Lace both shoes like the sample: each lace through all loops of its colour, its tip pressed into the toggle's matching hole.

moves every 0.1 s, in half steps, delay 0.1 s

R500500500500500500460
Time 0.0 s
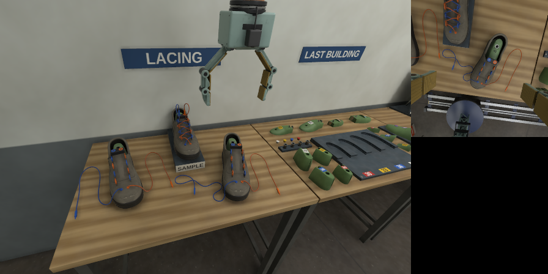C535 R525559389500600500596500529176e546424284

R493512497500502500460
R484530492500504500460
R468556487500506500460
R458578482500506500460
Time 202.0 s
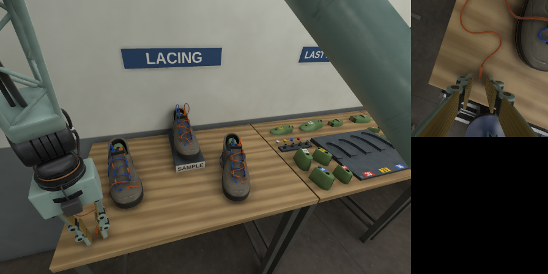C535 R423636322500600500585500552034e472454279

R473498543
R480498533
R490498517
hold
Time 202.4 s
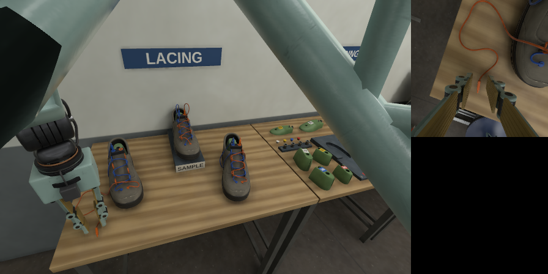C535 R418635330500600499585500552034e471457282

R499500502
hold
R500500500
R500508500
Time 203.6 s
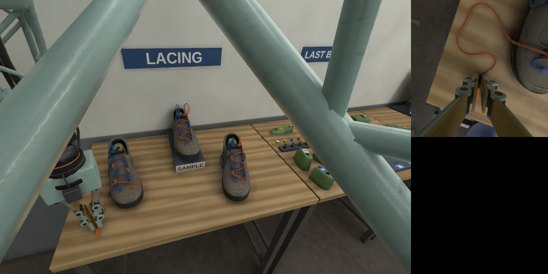C535 R418639331500600500586500552006e469459283

R498504499
R500486500500498500500
R499464502502492501500
R500440509505474503500
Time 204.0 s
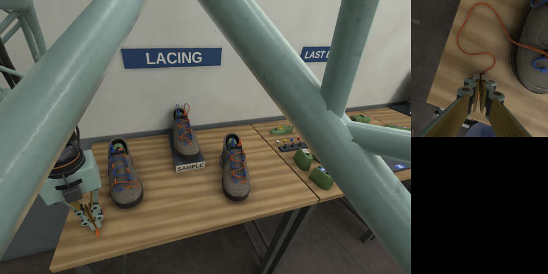C535 R417638331500600500585500552001e470459283

R500432518508452506500
R500436522512440508500
R500444522511438510500
R499454521508442511500
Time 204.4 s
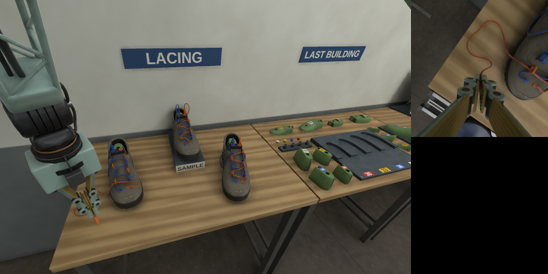C535 R417623335494600506561499579001e478447277

R500460522506446510500
R499464521506450512500
R500466520504452511500
R501470521504454511500
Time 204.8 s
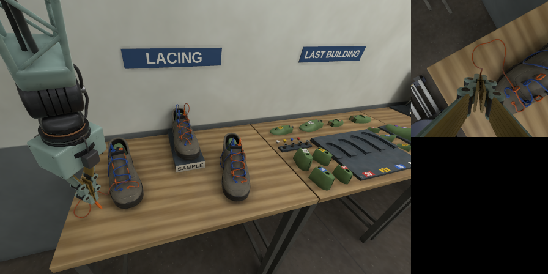C535 R417616338485599507530498595001e484443277

R499472521501454512500
R500470522501454512500
R501472525500454513500
R501472525498450513500
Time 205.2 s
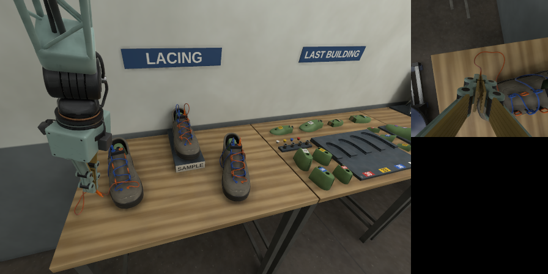C535 R417609343475597502497497600001e491441280

R502472529498446514500
R502474532496444514500
R512484541493442514500
R520498547493442514500
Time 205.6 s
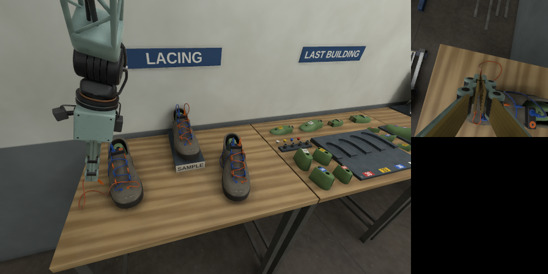C535 R418603349468594490460496591001e496443288

R529518547494456513500
R533532538494472508500
R529536532496484505500
R524530525499490502500
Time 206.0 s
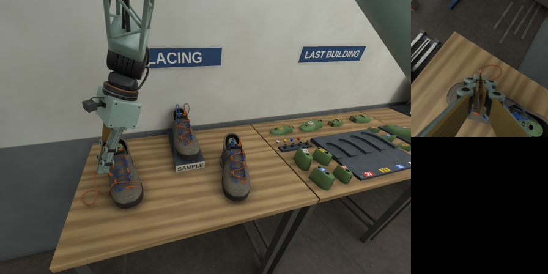C535 R423605358467591475432496574001e499454301

R513514510502494501500
R505504504502498501500
hold
R500502500
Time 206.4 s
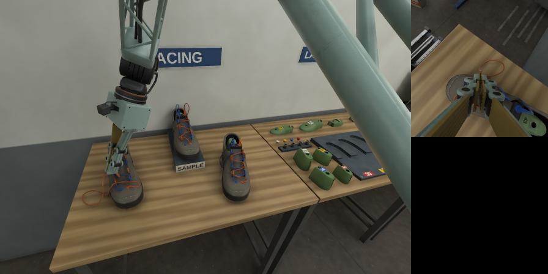C535 R426609361467590473428495570001e500458306

hold
hold
hold
hold
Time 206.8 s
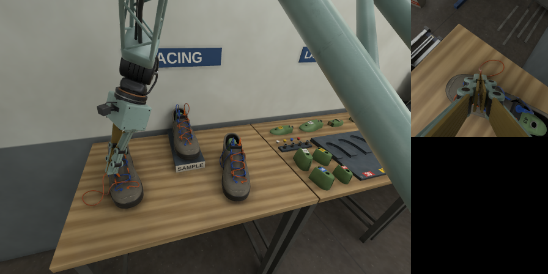C535 R426609361467590473429495570001e500458306

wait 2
R497478496
R491458491500502500500
R479456483502516496500
R466476477506534492500
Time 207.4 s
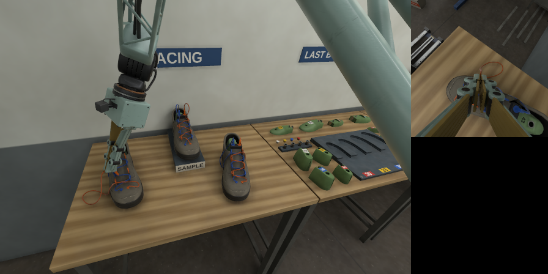C535 R425605361467590473429495570001e500455304

R455498470506548487500
R451510468507556486500
R452518471507556486500
R458516471506552487500
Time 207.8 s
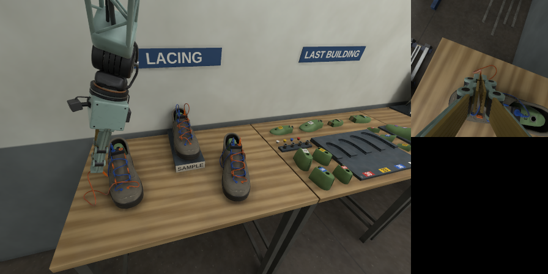C535 R417603355468594487455497589001e496448293

R464514474504548486500
R470518475502548487500
R474520475500546487500
R482522474500546487500
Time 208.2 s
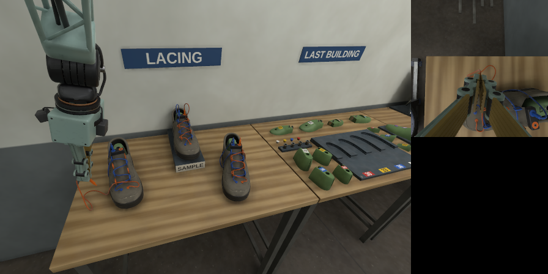C535 R408608348476597501494498600001e486446282

R487526476498548486500
R492530474497548488500
R499536473495552487500
R510542469493556486500
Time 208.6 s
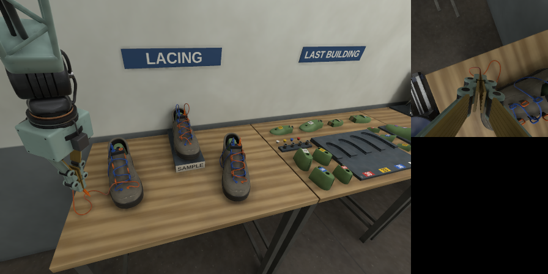C535 R406612344485599505524498597001e480448279

R518546467491558487500
R524552463490560489500
R528550460490554489500
R531540457493536492500
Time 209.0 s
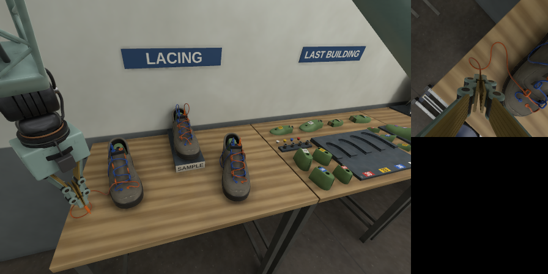C535 R409622337496600503562500578001e473453279

R532530460495518496500
R530526465
R519522478498502499500
R503520499
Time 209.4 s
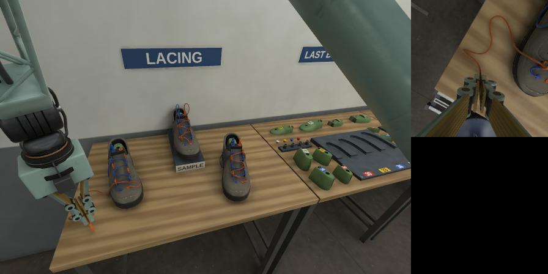C535 R416630329500600501575500566001e471454278

R488522516
R482526520
R486526515
R491524509
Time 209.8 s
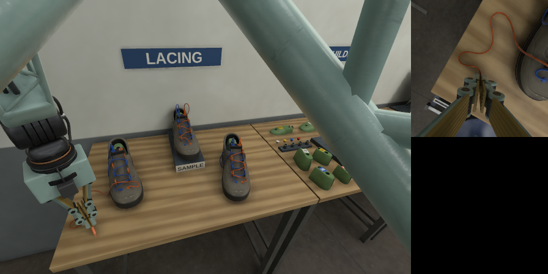C535 R414635330500600500575500566001e469458281

R496520505502500501508
R499510502
R500502500
hold
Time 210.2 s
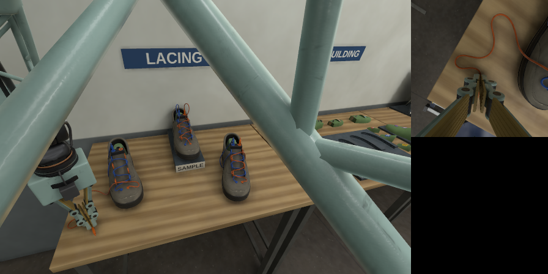C535 R413638331501600500575500566003e467461283

hold
hold
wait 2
R504502497
R505504494500498500486
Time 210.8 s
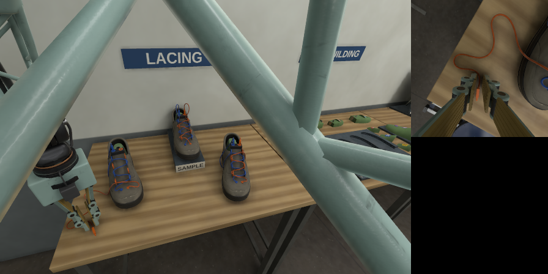C535 R413639331500600500575500566014e467461283

R505504494
hold
hold
hold
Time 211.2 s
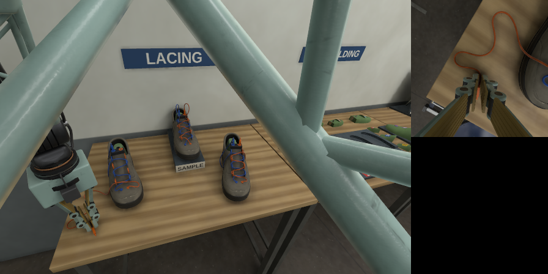C535 R414639330500600500575500566005e467461282

hold
R499478502500496500500
R500452504501488503500
R503430512506468507500
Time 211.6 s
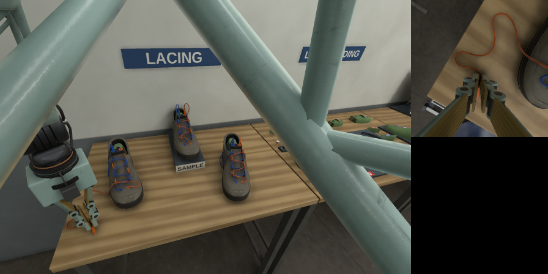C535 R414636331500600501573500568005e468460282

R503428521509448509500
R504436524510442511500
R502446523507444512500
R504456524507446512500
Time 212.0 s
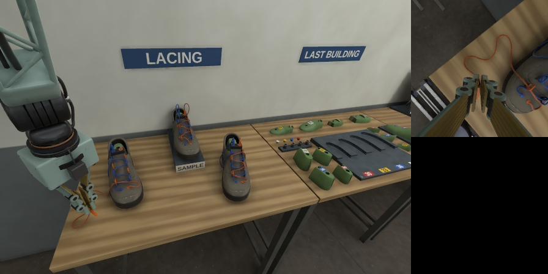C535 R415622335491599505544499590005e476449278

R504460524506450512500
R503464521503452512500
R504466524503454512500
R504468524500456513500
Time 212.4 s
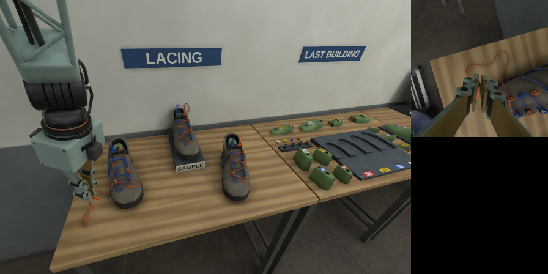C535 R416612340480598504505497600005e487443279

R504470524500456513500
R503470526498454513500
R503468530498450514500
R506470534495446515500
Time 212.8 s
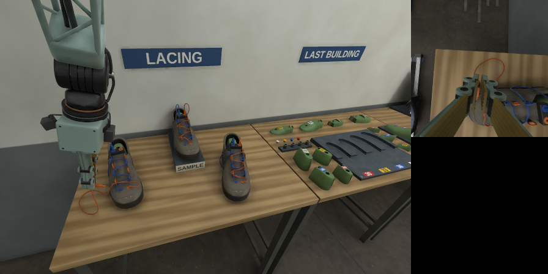C535 R416607345472596497476496597005e492442282

R513476542492442516500
R522486548492442516500
R530510549493454514500
R535530543494468508500
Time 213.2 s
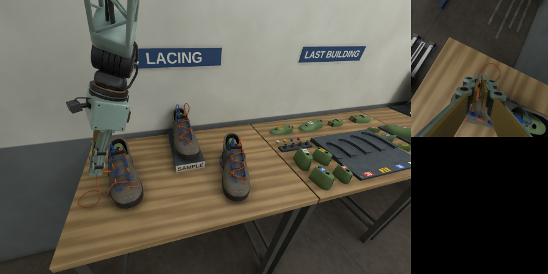C535 R419602354467592480439496579005e497448293

R531538537497480505500
R527534528498488504500
R517518515
hold
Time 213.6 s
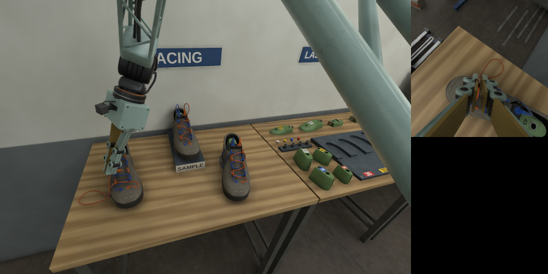C535 R426609361467590472429495570005e499458305

hold
R500502500
R500502500501498498500
hold
